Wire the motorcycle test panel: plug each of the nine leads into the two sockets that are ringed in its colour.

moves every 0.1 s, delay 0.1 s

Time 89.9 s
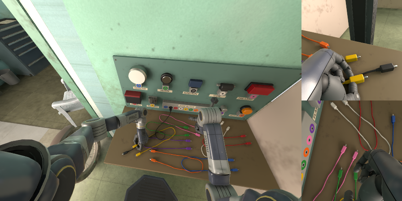C550 R566649333465576554578556471025t517519606i516575608m506543574r490541566l479539559e565633245 L475690309459586470445503583001t518466607i519443609m506456569r490460561l479461555e439611302

Li507530474m500500497l500500498
Lm500500497r500499497l500499498
Lm500500497l500499498
Lm500499498
L500499498m500499498r500499499l500499499
L500496498m500499499r500499499l500499499
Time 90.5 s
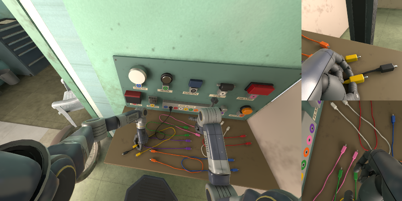C550 R566649333465576554578556471025t517519606i516575608m507543574r490541566l479539559e565633245 L476690309459586470445503583001t517466607i519443609m507456564r490459557l478460552e439611302

L499490498500498500500t505471477
L499483499500495501500t504474481i506528477m500499499r500499498l500499499
L500479499500491501500t504478485i506526481m500499498l500499498e483495499
L500477499500485502500t503482489i505523485r500499498
L499477499500479503500t502485491i504520487r499499499
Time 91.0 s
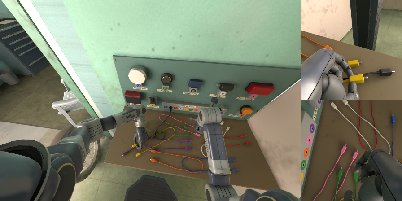C550 R566649333465576554578556471025t517519606i516575608m507543574r490541566l479539559e564633245 L476683309460586467439502579002t517465607i518442610m506454562r490458555l478458550e433611301

L500477499499475503500t502484490
L500478499499473504500t502484491m500500501l500500501
L500478499500472504500r500499501
L501479500500472504500m500501501e476505476
L501479501500472504500r500500501e479505476
